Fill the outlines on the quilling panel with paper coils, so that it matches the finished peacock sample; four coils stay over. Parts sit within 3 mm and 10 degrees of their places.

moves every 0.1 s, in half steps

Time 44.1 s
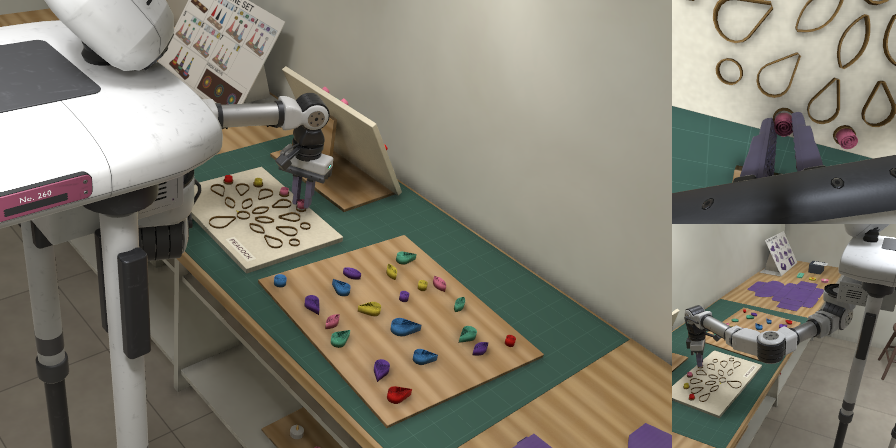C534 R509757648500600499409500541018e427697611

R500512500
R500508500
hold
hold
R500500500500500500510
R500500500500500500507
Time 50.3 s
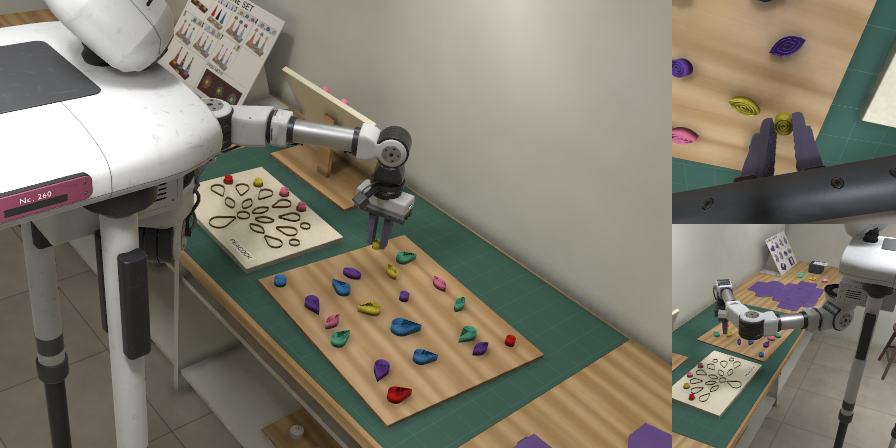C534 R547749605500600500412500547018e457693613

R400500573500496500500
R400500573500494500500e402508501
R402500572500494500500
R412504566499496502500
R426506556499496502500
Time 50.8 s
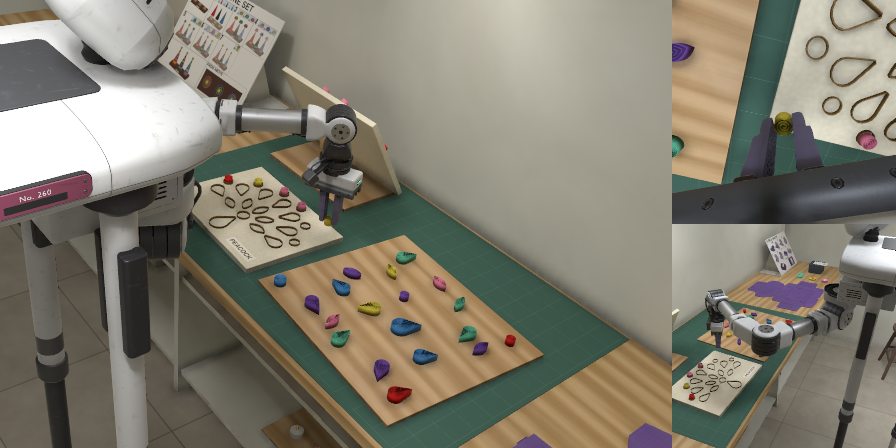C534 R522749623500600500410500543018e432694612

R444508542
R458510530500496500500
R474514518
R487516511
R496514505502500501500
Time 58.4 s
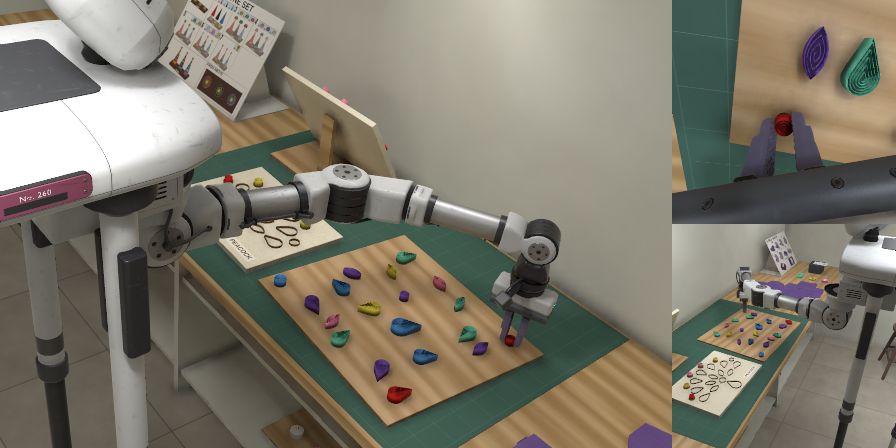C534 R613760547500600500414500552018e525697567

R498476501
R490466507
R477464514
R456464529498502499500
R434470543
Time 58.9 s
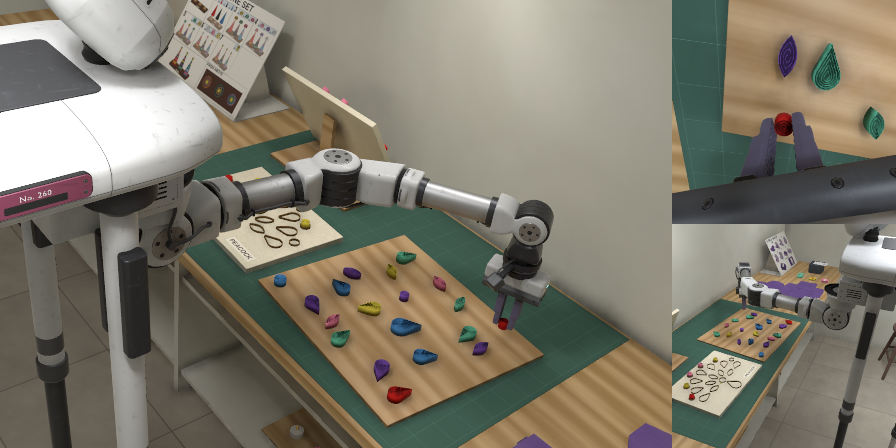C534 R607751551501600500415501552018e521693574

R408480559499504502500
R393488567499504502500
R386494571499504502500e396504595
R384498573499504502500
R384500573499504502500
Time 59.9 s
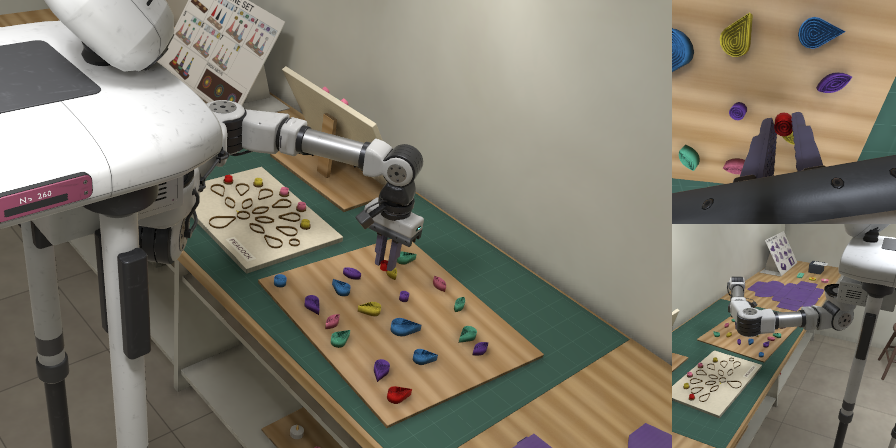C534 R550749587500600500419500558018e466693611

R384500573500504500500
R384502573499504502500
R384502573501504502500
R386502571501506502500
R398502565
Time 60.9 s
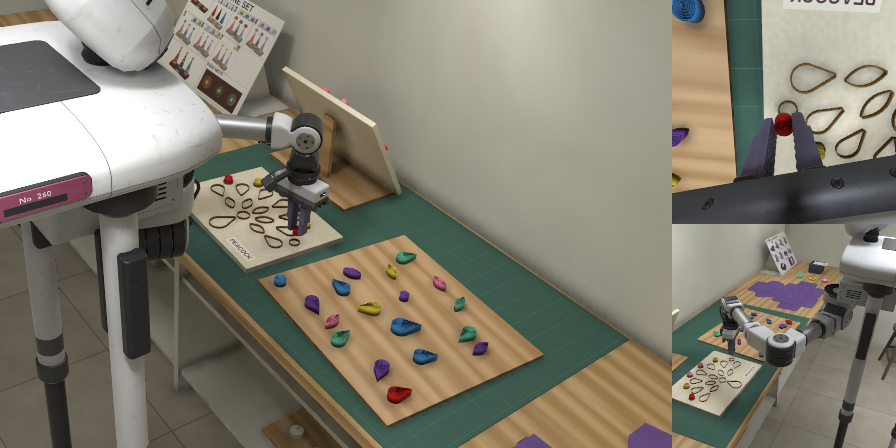C534 R507752613500600500422500563018e417695609

R494514507
R497510503
R500508500
hold
hold
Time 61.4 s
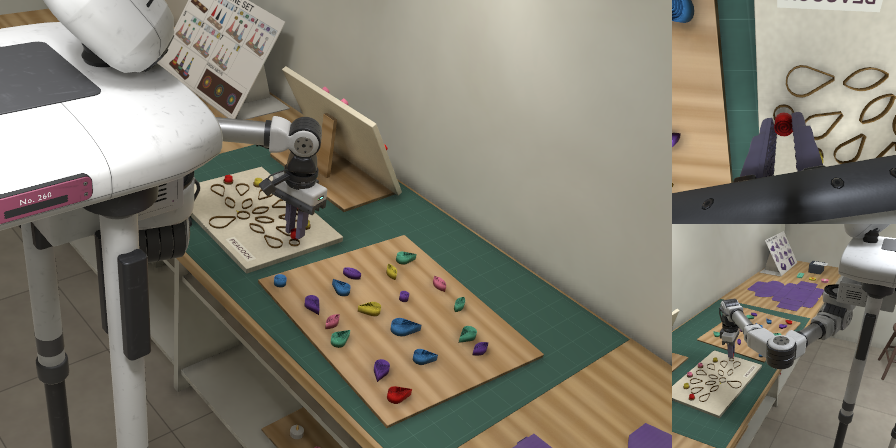C534 R506754613500600500422500563018e416697608

hold
R500506500
R501512498
R501516498
R502516501
R502516501
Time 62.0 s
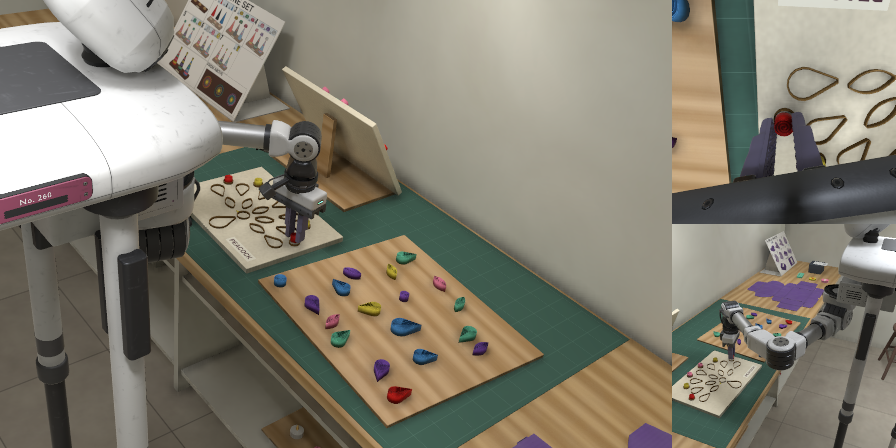C534 R507757613500600500422500563018e416698608

R500514500
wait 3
R500500500500500500510
R500500500500500500507
hold
hold
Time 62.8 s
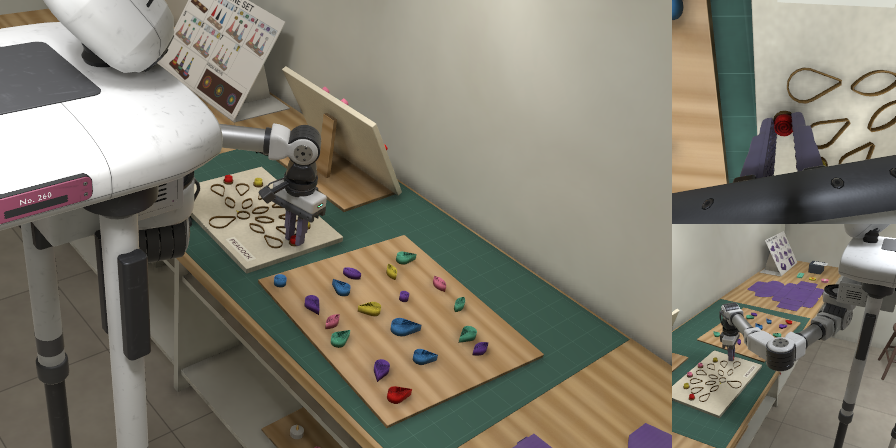C534 R507758613500600500422500563022e416699608

hold
hold
R500496500
R502486499
R510476493500502500514
R524468482
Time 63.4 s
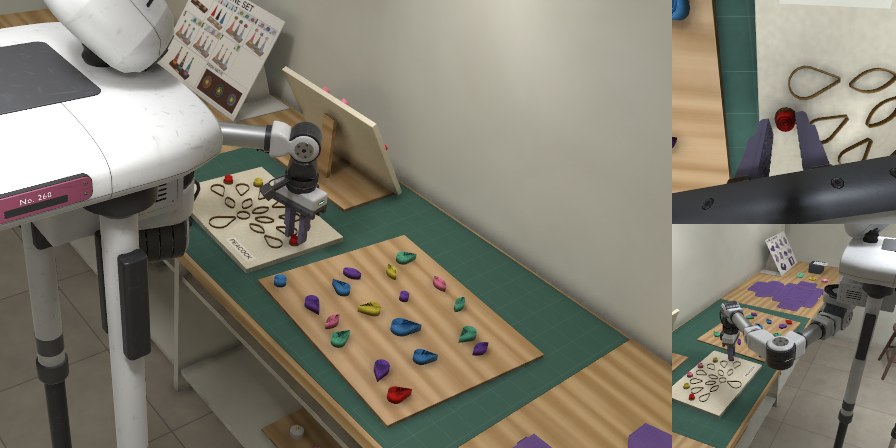C534 R507756613500600500423500563025e417697609

R542468468500502500500
R560472457500502500500
R577480443500504500500
R592486433500504500500e600498520
R601492425500504500500
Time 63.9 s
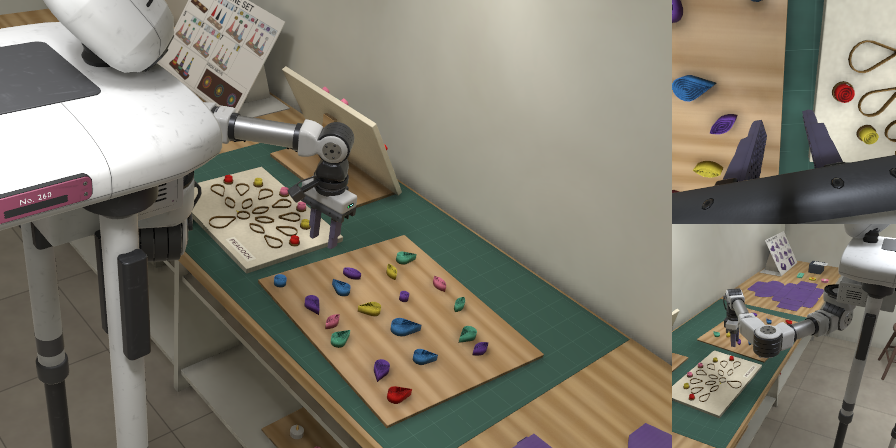C534 R524750601500600500424500565039e434694613

R603498423498504499500
R601500425498504499500
R601500425500504500500
R601500425501504498500
R603500423501504498500
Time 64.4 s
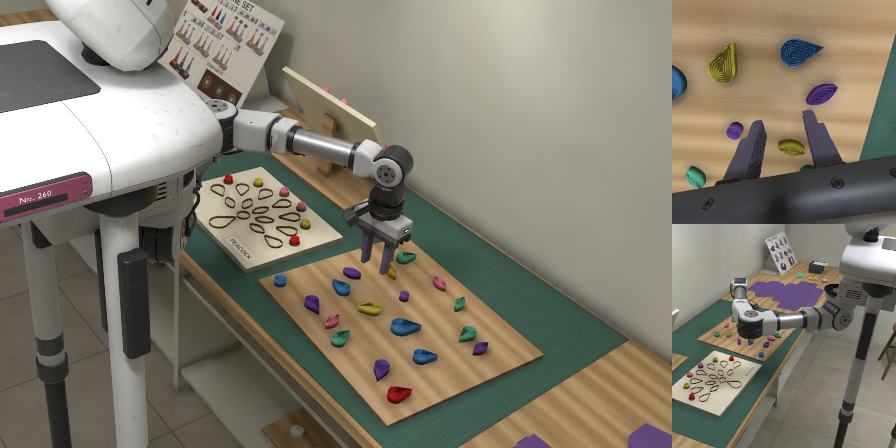C534 R550749582499600500427500568039e465693612

R602500425500504500500
R602500425500506500500e614506458
R601500425
R601502425499504498500
R595508429501504498500
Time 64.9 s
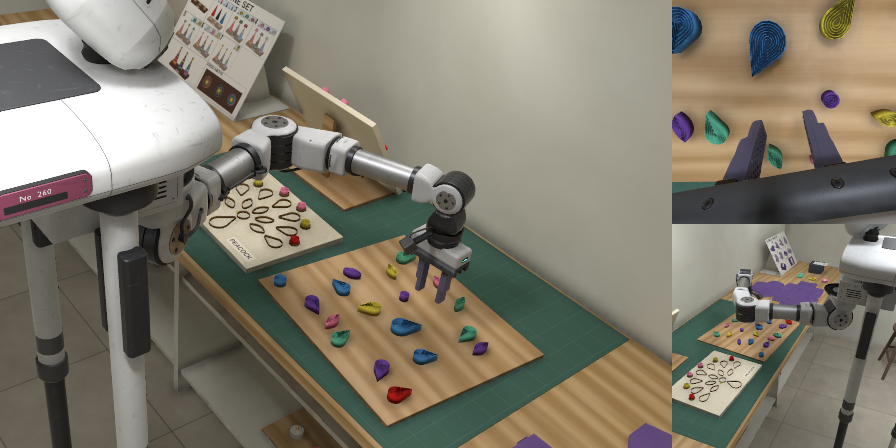C534 R576749562499600500429500571039e494693600

R585512437501504498500
R568514451501504498500
R550518464
R531518478500502500500
R518516488
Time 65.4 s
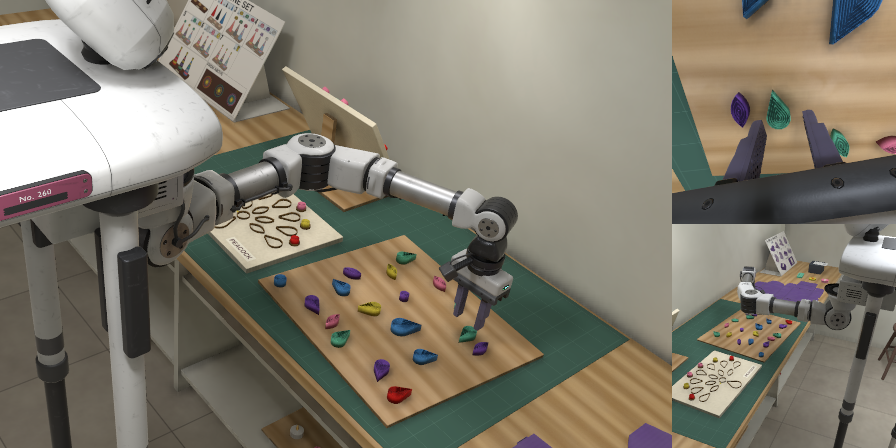C534 R592753551499600500431500573039e510694587

R509510496
hold
hold
hold
R500508500
R500518500500502500500
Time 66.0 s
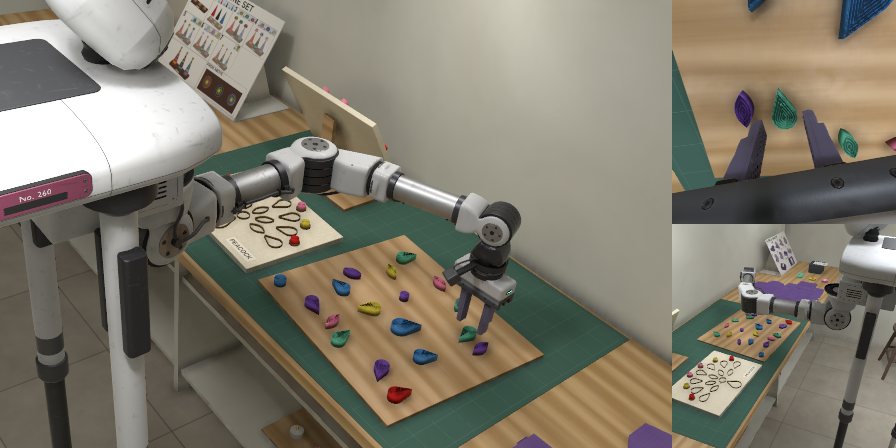C534 R593755550500600500431500573039e511695586

R500522500
R500520500
R500516500
R500512500501500498485
hold
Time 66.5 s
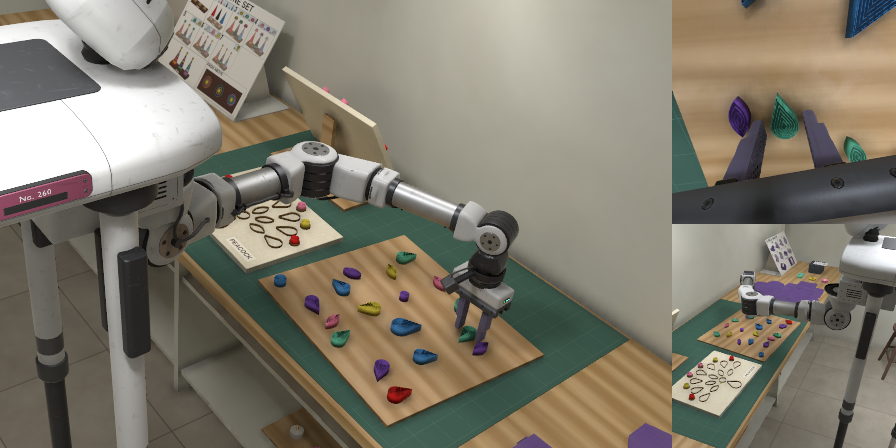C534 R593759550500600500432500573039e511697586

R500502500
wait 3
R500502500500500500496
hold
hold
R500490500
R499478502
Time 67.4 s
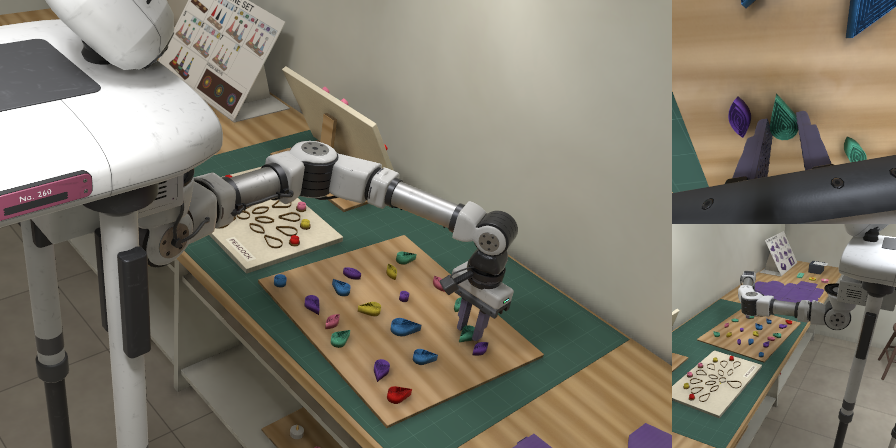C534 R593759550500600500432500573027e511697587

R491466508500496500500
R480462517500494500500
R461464535500488500500
R442470550499484502500
R421480567499478502500e420498562
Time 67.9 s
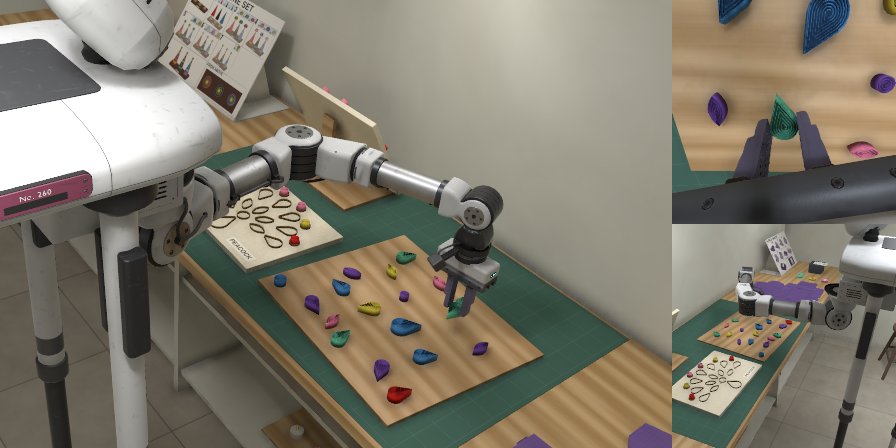C534 R584750558500600500425500567027e503693593

R409488578500474500500
R401496584500472500500
R401498584499474502500
R401500584499474502500
R401500586499474502500
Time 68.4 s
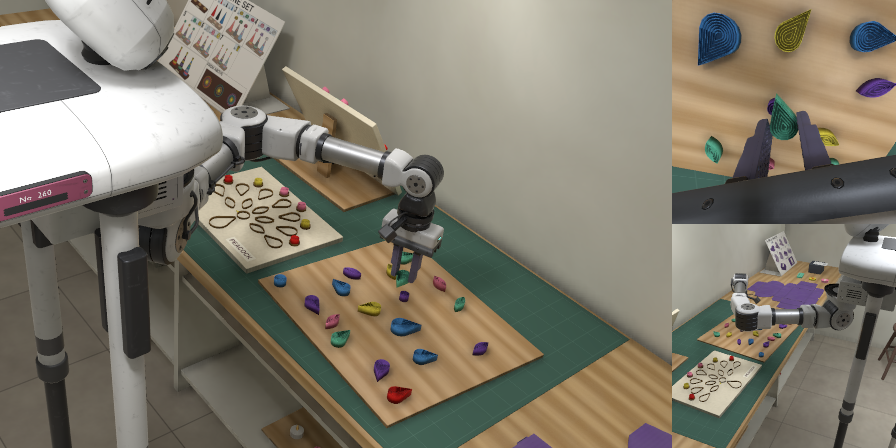C534 R559749579501600500412500547027e477693608

R399500585499472502500
R399500584499472502500
R401500584500474500500e385508515
R401500584500474500500
R401502584499474502500
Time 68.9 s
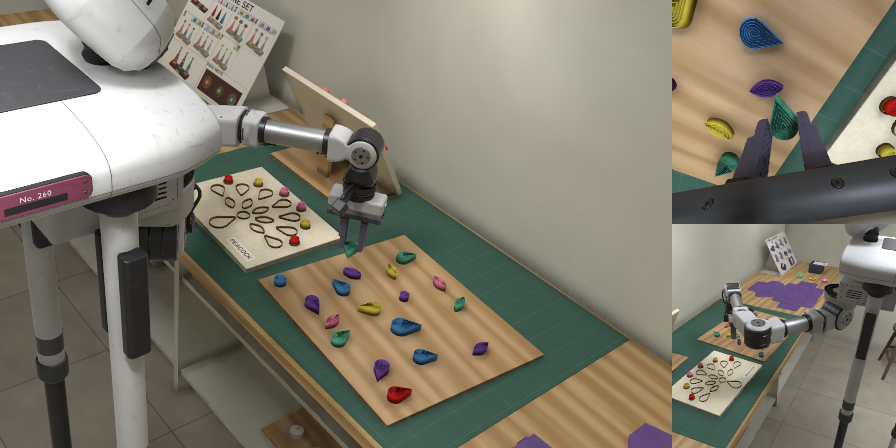C534 R533749600501600500403501525027e446694613

R401502584499474502500
R401500584499474502500
R401500584500472500500
R402500582502472501500
R402500582502474501500
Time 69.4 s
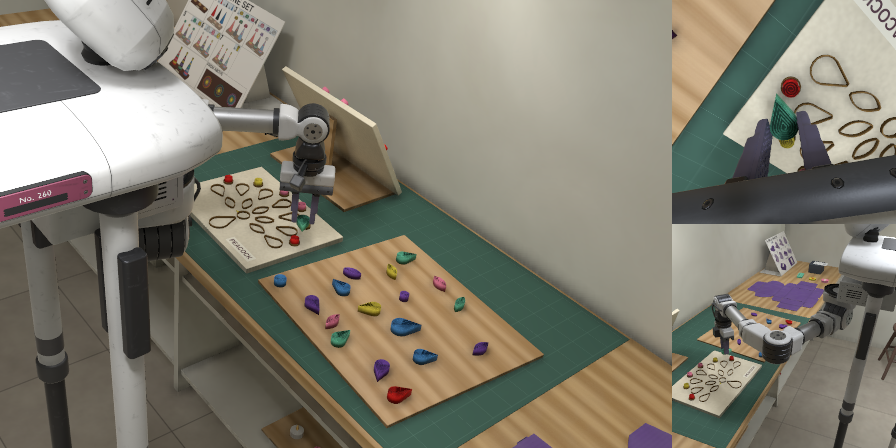C534 R508749621500600500400500501027e420694610

R401500584499474502500e424502474
R401500584499474502500e430506474
R401500584500474500500e437504472
R401500584502472501500e445500474
R401500584502472501500e452500472
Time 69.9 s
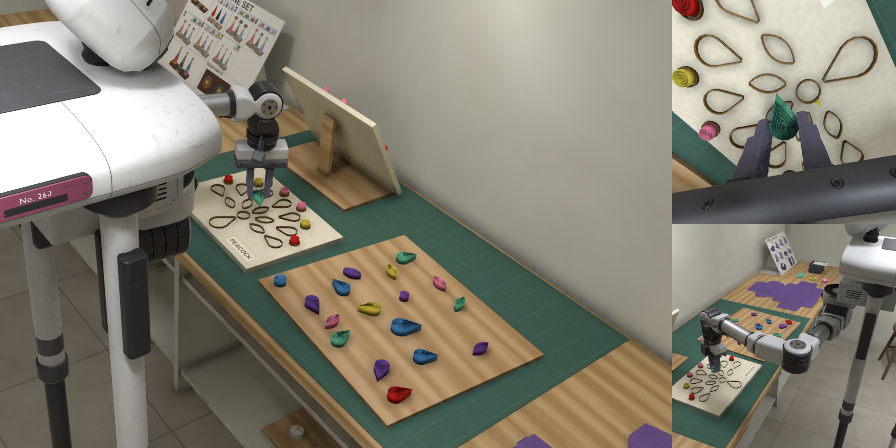C534 R482749643500600500403500478027e403694602

R404500581500474500500
R412502575500476500500
R424504563499478502500
R443508548501482502500
R461510535502486501500
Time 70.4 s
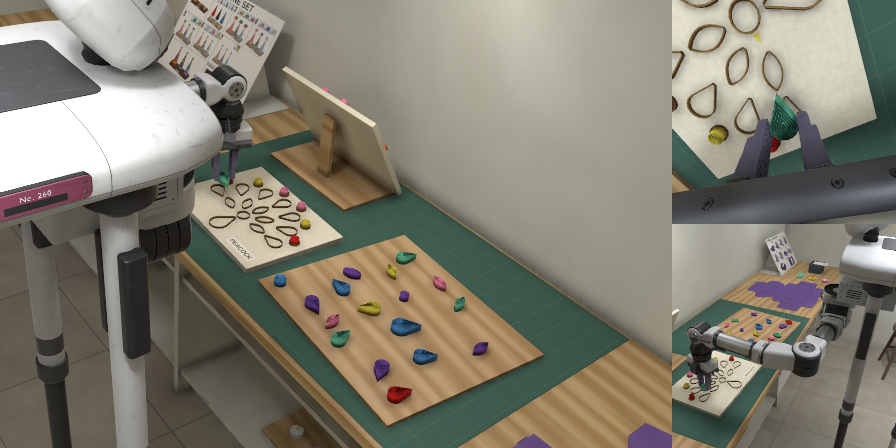C534 R463750659500600499409500460027e396694598

R477514521502490501500
R487514511500494500500
R495514505
R499512502
hold
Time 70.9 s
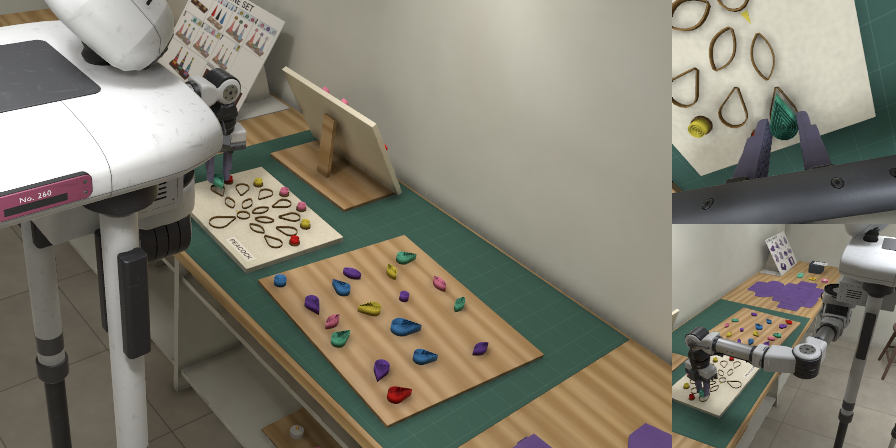C534 R460754661500600500410500456027e396696598

hold
R500500500
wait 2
R500506500
R500512500
R499516502
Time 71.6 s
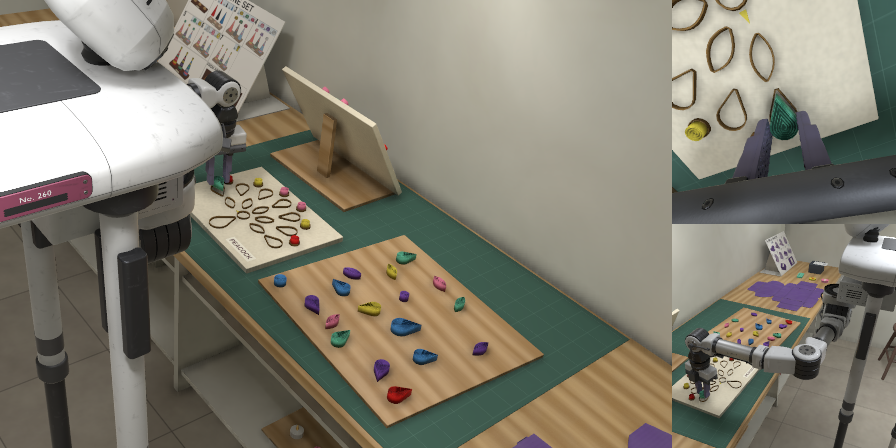C534 R460755661500600500410500456027e396696598

R499516502
R500514500
R500512500
hold
R500502500
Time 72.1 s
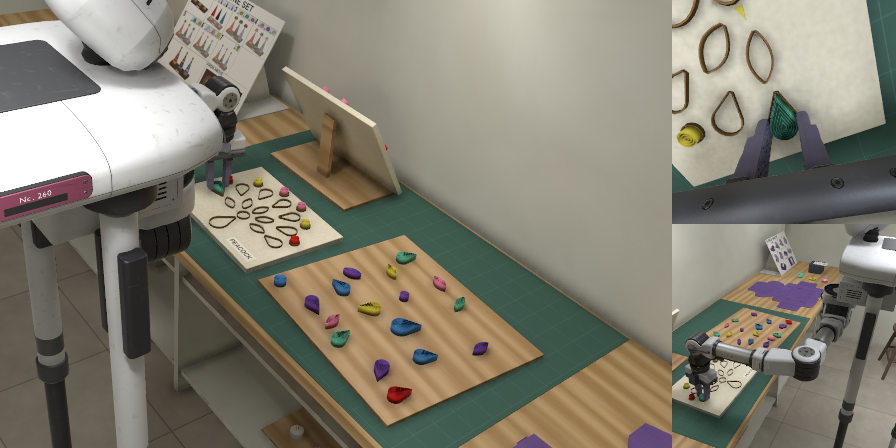C534 R460758661500600500410500456027e396698598

hold
hold
R500500500500500500510
R500500500500500500507
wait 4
R501496498
R503486497500498500500
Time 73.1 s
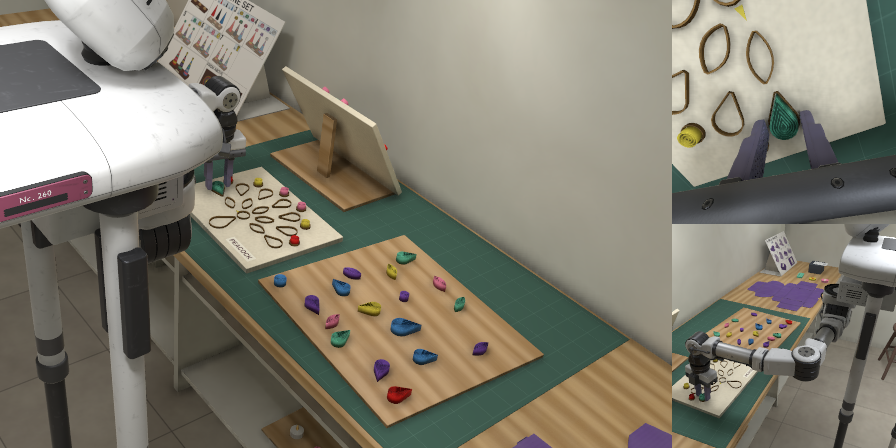C534 R460758661500600500410500456034e396698598

R509476490500496500508
R519470476500492500500
R535470458500488500500
R551472440500482500500
R564480421500480500500e505496504
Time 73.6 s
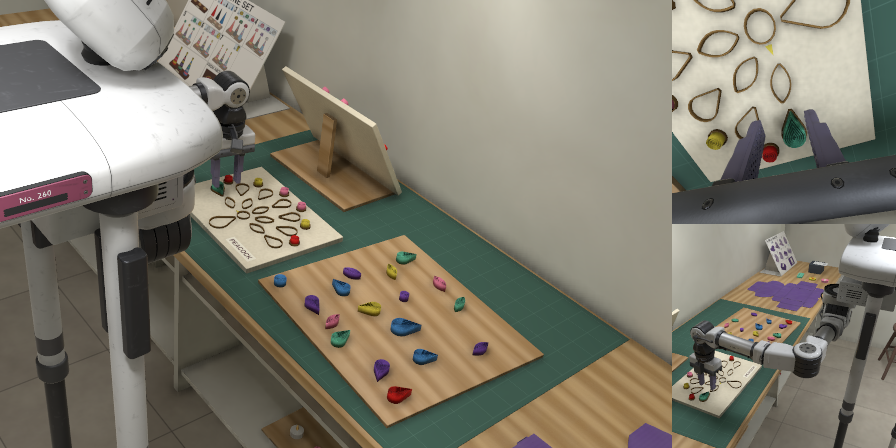C534 R467751653500600500414500448042e396694598

R575488405500478500500e512502508
R583494399500476500500e521502514
R586496396500474500500e529500516
R586500396498474499500
R586500396498476499500
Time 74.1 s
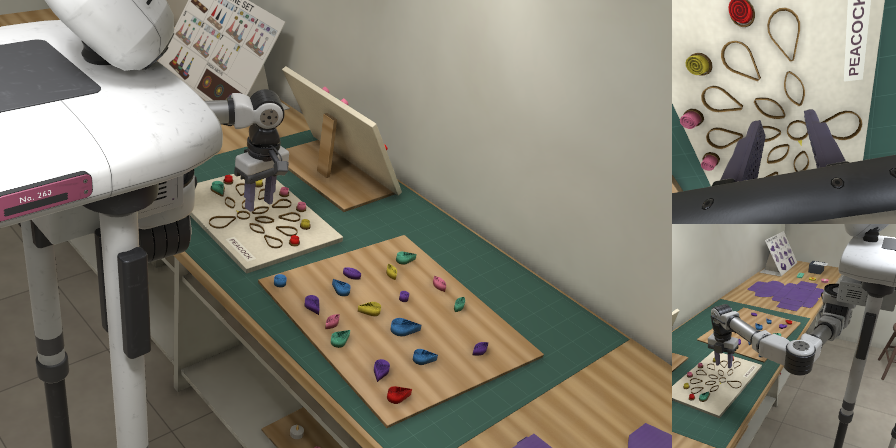C534 R488749628500600500427500431042e402694602

R584502395498476499500
R584500395501474498500
R586500396501474498500
R586500396498476499500e589504532
R586500396498476499500e600504529
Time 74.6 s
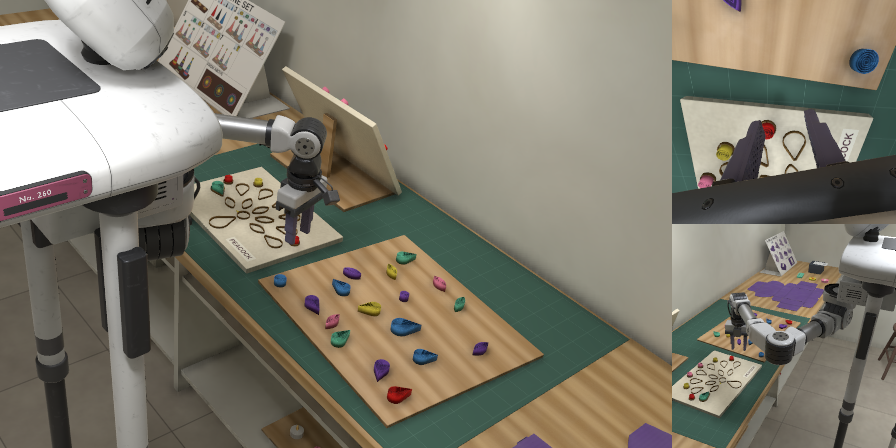C534 R510749601500600500444500417042e420693610

R586500396498474499500e605502524
R584500395501474498500e613500518
R584500395499476498500e620500509
R586500396498476499500e627496501
R585500398498474499500e631498492
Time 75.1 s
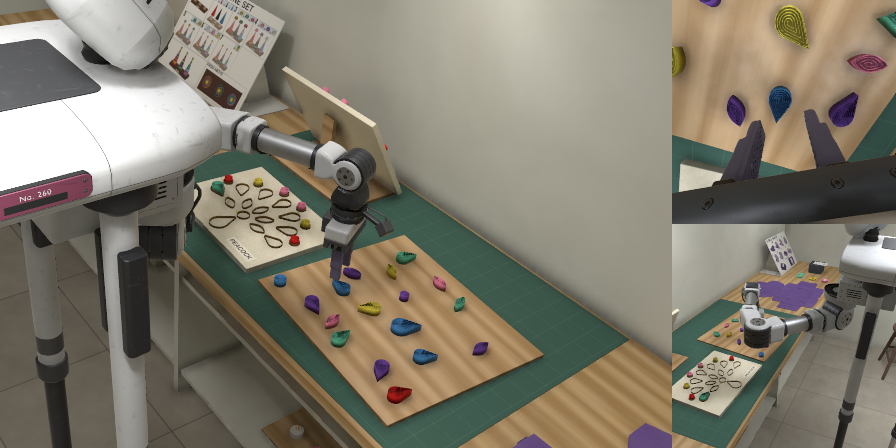C534 R532749575500600500463500407042e450693613

R584500395500474500500
R584498395501476498500
R584502395501476498500
R585504398499474498500
R580506402498476499500
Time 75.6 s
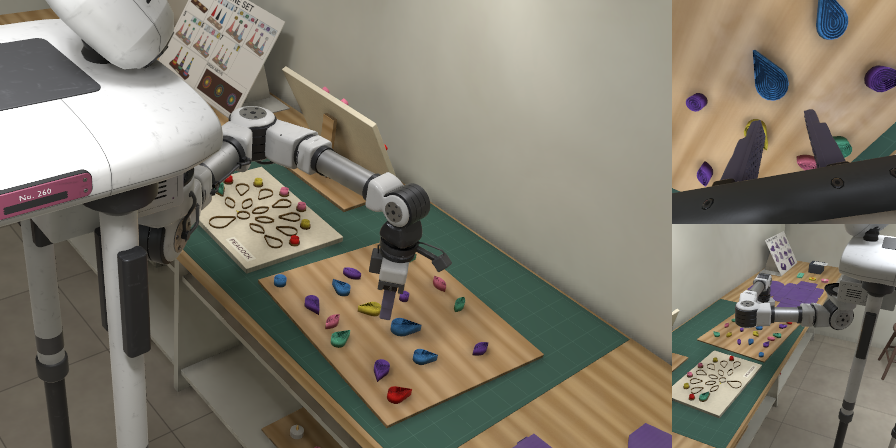C534 R554750548500600500485500401042e484692605

R570510414498478499500
R555514430500480500500
R541516449501482498500
R528516466501486498500
R516516482
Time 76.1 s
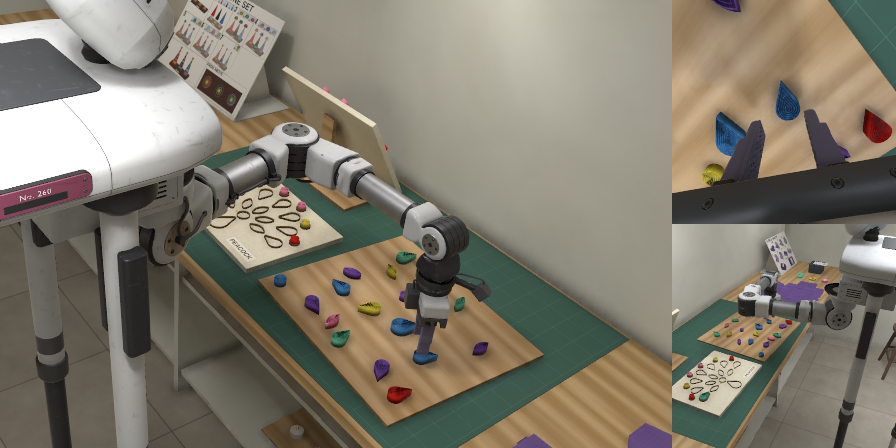C534 R567753532500600500502500400042e502693594

R506512493498496499500
hold
hold
hold
R502508501e500510500
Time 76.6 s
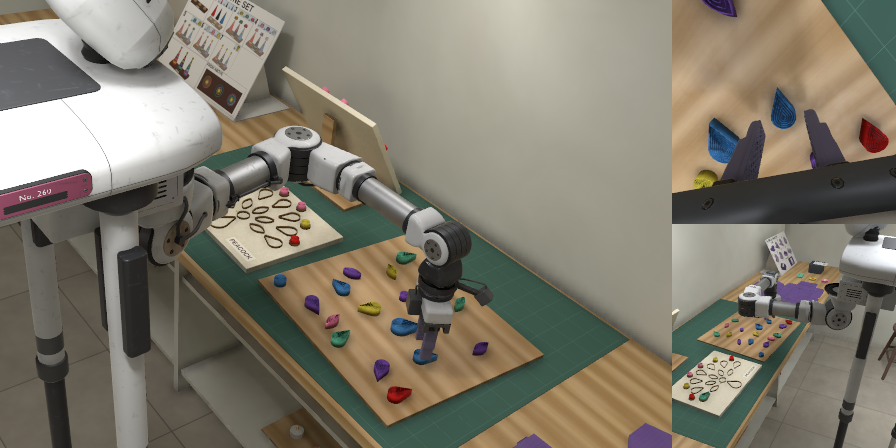C534 R568754531500600499504499400042e503694594

R501518502
R499522502
R500518500
R501514498
R500510500500502500482
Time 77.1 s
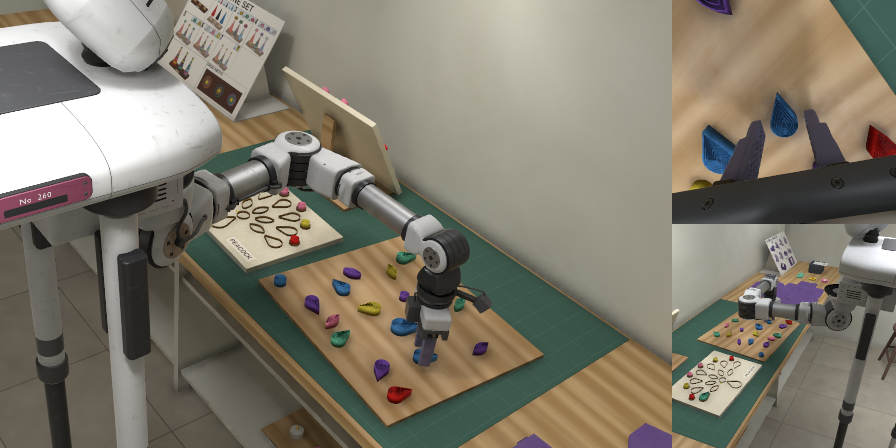C534 R568759531500600499504499400042e503697594

R499506502
R500504500
R500502500
hold
hold
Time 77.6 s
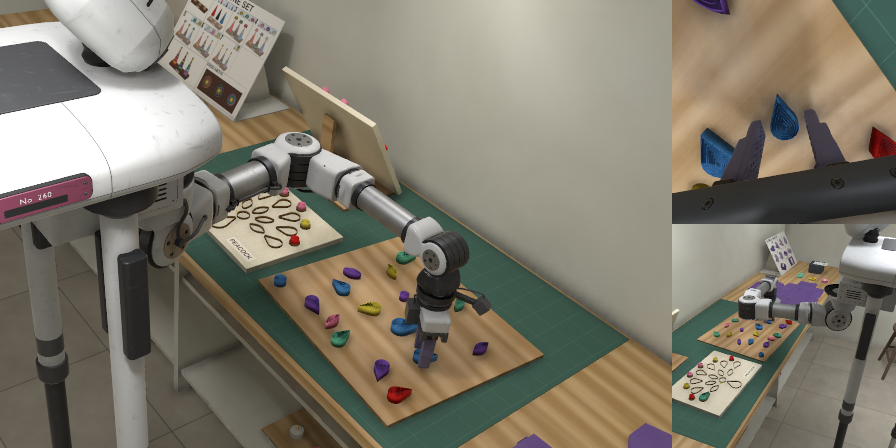C534 R568760531500600499503499400042e503697594

hold
hold
hold
R500490500
R499476502502500501496
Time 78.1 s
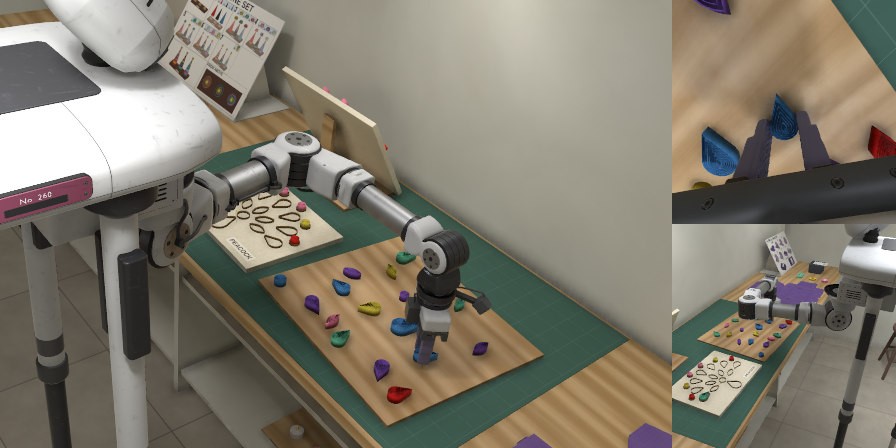C534 R568758531500600499503499400027e503697594

R493466510502504501500
R484462520500508500500
R469466543498516499500
R457472565500522500500
R442480587500530500500
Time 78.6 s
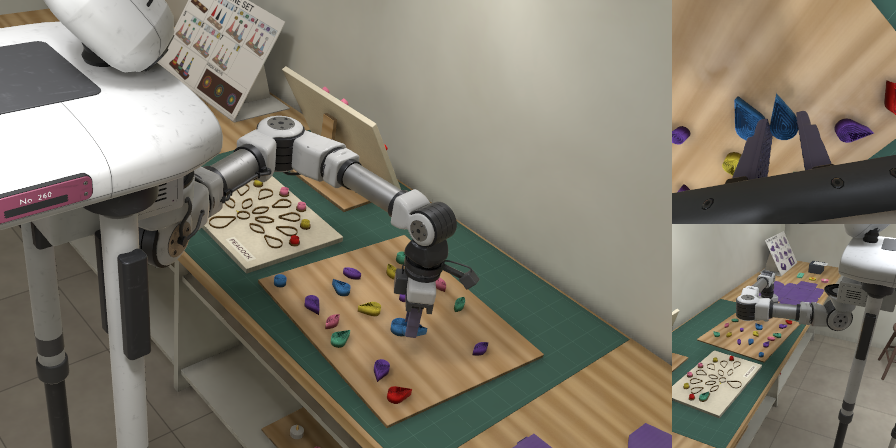C534 R561750541500600500490500401027e494692600

R432488601500534500500e395502555
R426494608500536500500
R426498608501536502500
R425500610501536502500
R425500610502536501500
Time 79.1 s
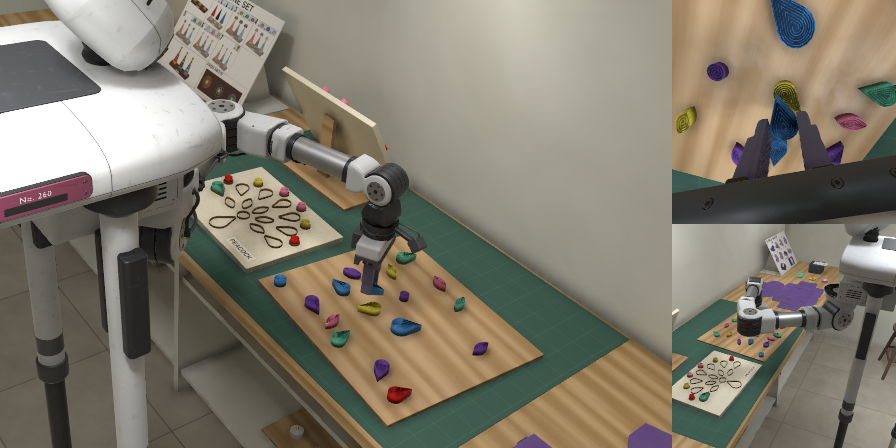C534 R542749569500600500459500409027e465692611

R425500610500536500500
R425500610502536501500e388510507
R426500608501536502500e389510502
R426502608501538502500
R426502608499538502500
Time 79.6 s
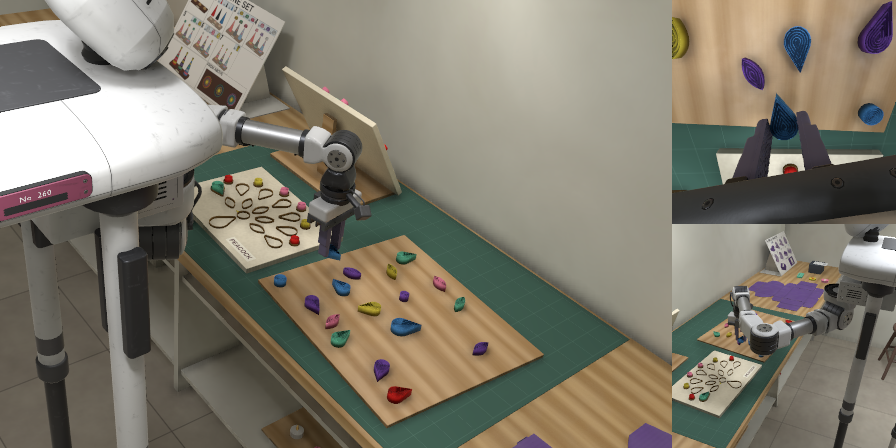C534 R522749596500600500432500427027e436694613

R425500610500536500500
R425500610500536500500
R425500610502536501500
R426500608502538501500
R426500608502538501500
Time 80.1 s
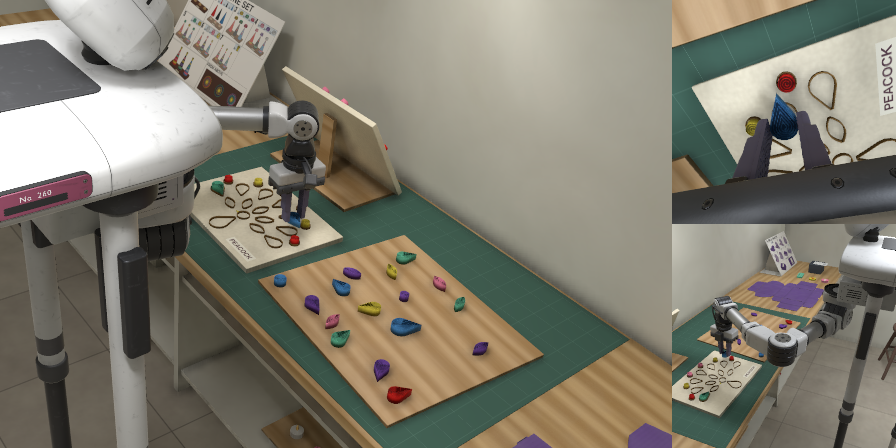C534 R503749624500600500412500452027e415694608

R426500608499536502500e457504484
R426500608499536502500e466504486
R426500608500536500500e474502488
R426500608502536501500e478496490
R433502597502534501500e489498495
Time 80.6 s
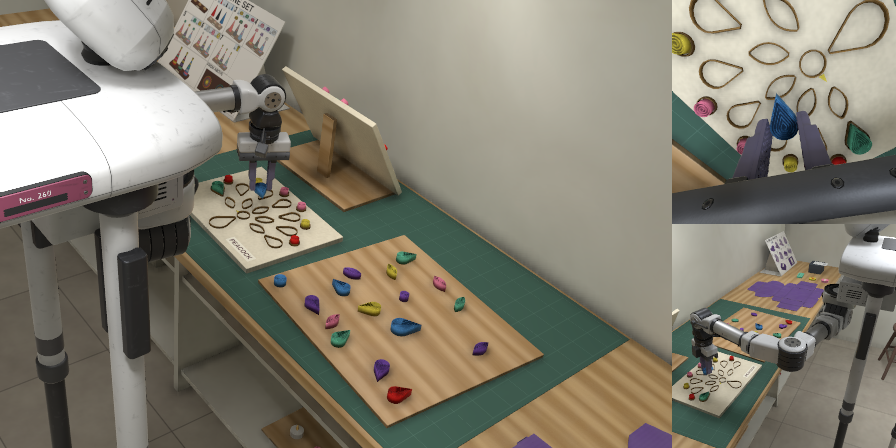C534 R483749651500600499402500482027e407694604

R443504582502532501500e496500499
R458508561502528501500e502502501
R471512544502522501500e502508501
R484514529502512501500e502506501
R491514516500506500500
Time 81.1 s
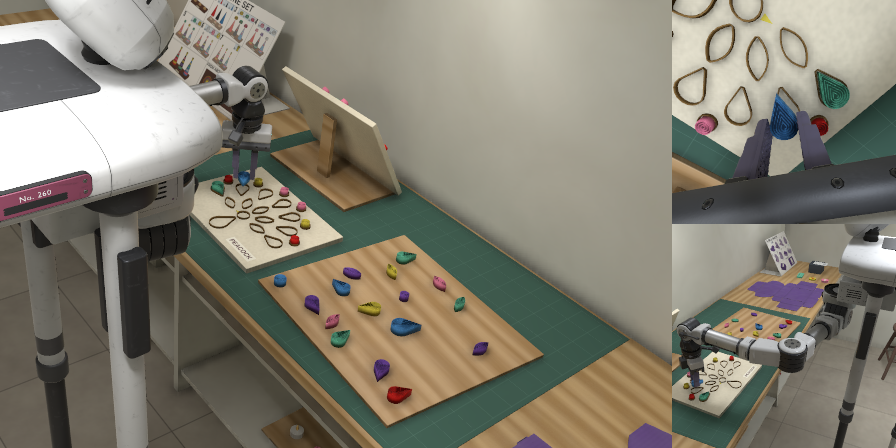C534 R475752664500600500400500500027e407695604

R496512507
R499510502
R501508498
hold
hold
hold
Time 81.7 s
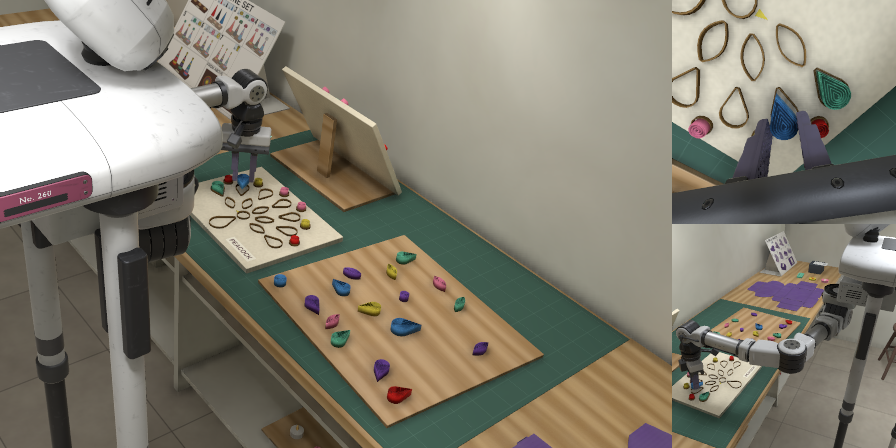C534 R474754664500600500400500501027e407696605

R499506502
R498512501500502500500
R500516500
R500516500
R500516500
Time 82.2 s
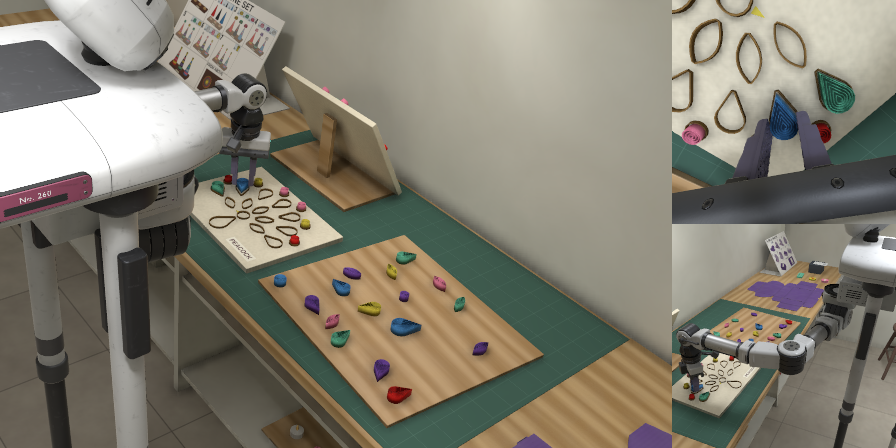C534 R474757665500600500400500502027e407697604

R500514500
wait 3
R500500500500500500510
R500500500500500500507
hold
hold
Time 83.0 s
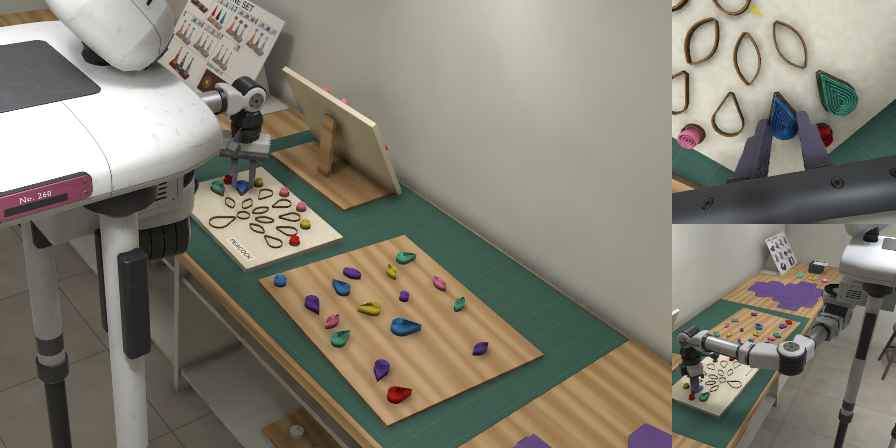C534 R474758665500600500400500502029e407698604

hold
hold
R501496498
R501486496
R505476489500498500508
R510468474500494500500
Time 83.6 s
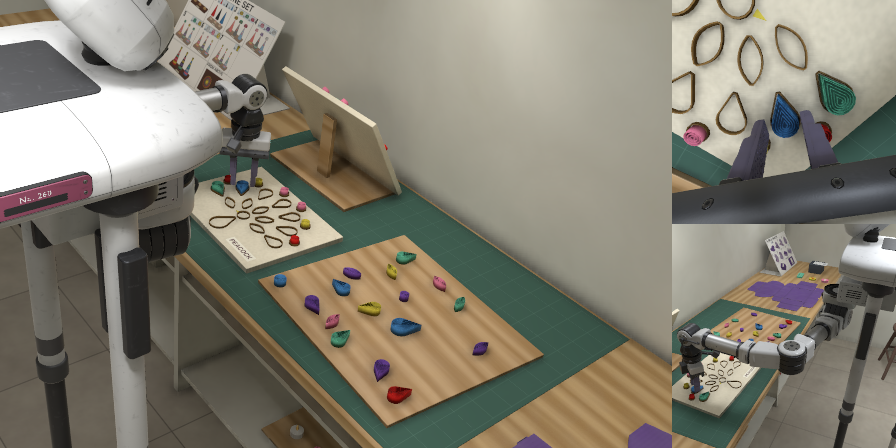C534 R475756664500600500400500501034e407697604

R520468452500492500500
R529472429500490500500
R538480409500488500500
R543486394500484500500
R548492385500484500500e492502498
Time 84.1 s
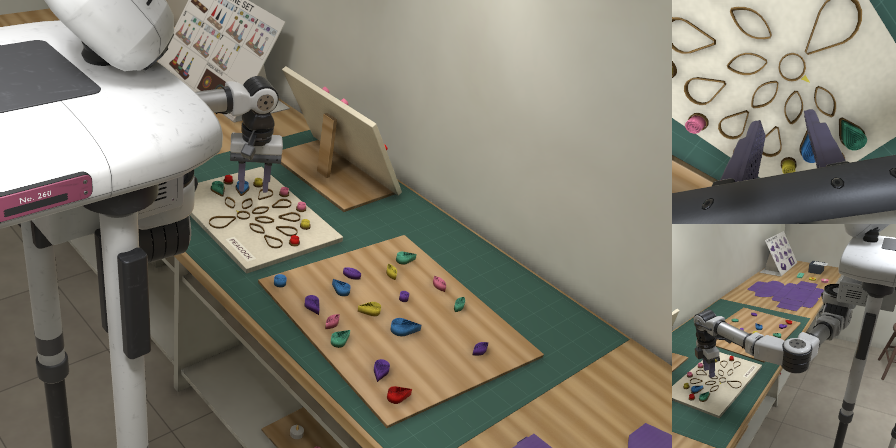C534 R483749645500600500400500491042e403693602

R549496379498484499500e500508500
R551500379498484499500
R551502379498484499500
R551502379498484499500
R551500379498486499500
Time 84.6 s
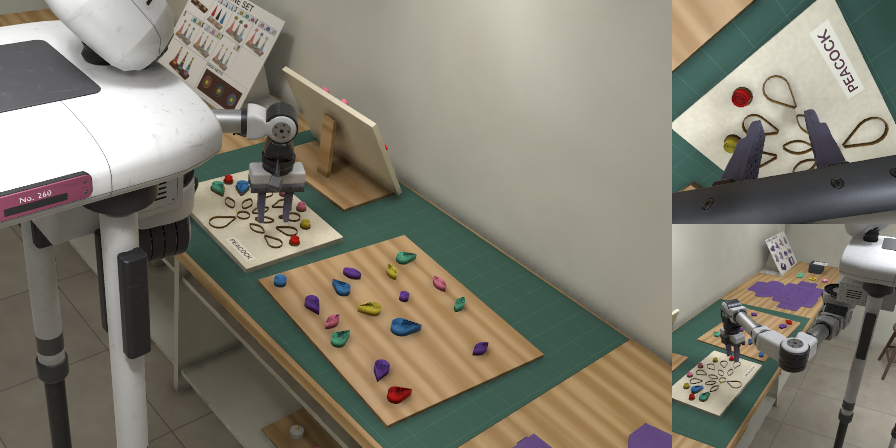C534 R495749614500600500403500477042e406694604

R551500381498486499500
R549502381500484500500e559504525
R549502379500484500500
R551504379498484499500
R546508388498484499500
